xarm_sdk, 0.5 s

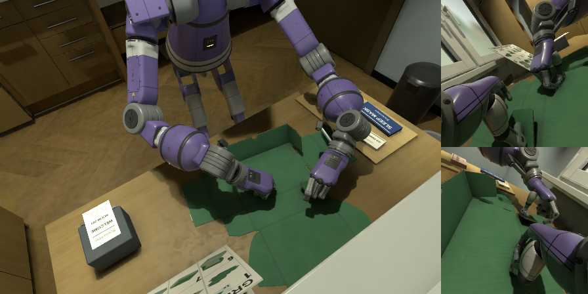R 556 -55 -5, -3 5 -100, 47 88 3, 0, tips 18 43 103, 20 54 104, 6 45 63, -10 43 56. L 639 58 35, 20 -37 -91, -50 76 -42, 34, tips 16 -13 109, 15 -80 110, 6 -44 74, -10 -40 66. Base. Camera 881 -242 722, -59 16 -79, 37 93 -9
right.set_servo_cartesian([555.5, -55.0, -5.3, 178.5, -2.9, 151.7])
right.set_gripper_position(0)
right.move_thumb(17.9, 43.1, 102.7)
right.move_index(19.6, 53.8, 103.8)
right.move_middle(6.4, 45.1, 62.6)
right.move_ring(-9.9, 42.9, 55.5)
left.set_servo_cartesian([639.2, 58.5, 35.2, -155.1, -1.9, -147.7])
left.set_gripper_position(303)
left.move_thumb(16.2, -12.7, 109.2)
left.move_index(15.3, -80.2, 110.4)
left.move_middle(6.2, -43.7, 74.4)
left.move_ring(-10.3, -39.8, 65.9)
base.move(0.0, 0.0, 0.0)

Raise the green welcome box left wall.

right.set_servo_cartesian([551.8, -58.1, -22.1, 179.9, -3.2, 151.7])
right.move_thumb(20.8, 59.1, 92.6)
right.move_index(22.4, 38.1, 95.6)
right.move_middle(6.4, 44.4, 62.8)
right.move_ring(-9.9, 42.5, 55.7)
left.set_servo_cartesian([636.0, 110.9, 89.6, -155.6, -1.6, -147.6])
left.move_thumb(15.7, -12.8, 109.2)
left.move_index(15.2, -80.7, 110.6)
left.move_middle(6.1, -43.6, 74.1)
left.move_ring(-10.4, -39.8, 65.8)
base.move(-0.1, 0.0, 0.0)
